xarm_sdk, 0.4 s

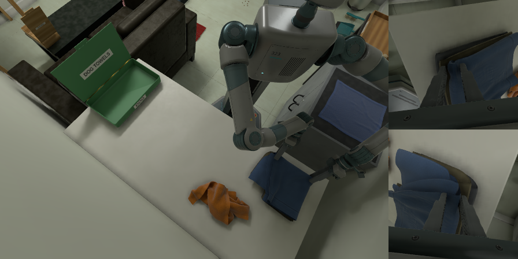R 448 134 59, 51 -14 -85, -74 43 -52, 28. L 557 323 59, 37 -38 -85, 74 -43 52, 29. Base. Camera 722 -350 1112, -34 -1 -94, -10 99 3
right.set_servo_cartesian([447.9, 133.9, 58.9, -148.5, 6.6, -116.0])
right.set_gripper_position(188)
left.set_servo_cartesian([556.7, 323.4, 59.3, 148.4, 6.9, 55.5])
left.set_gripper_position(190)
base.move(0.0, 0.0, 0.0)

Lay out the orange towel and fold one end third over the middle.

right.set_servo_cartesian([438.8, 139.2, 82.1, -149.6, 6.4, -116.2])
left.set_servo_cartesian([546.7, 327.9, 82.5, 149.7, 7.3, 55.6])
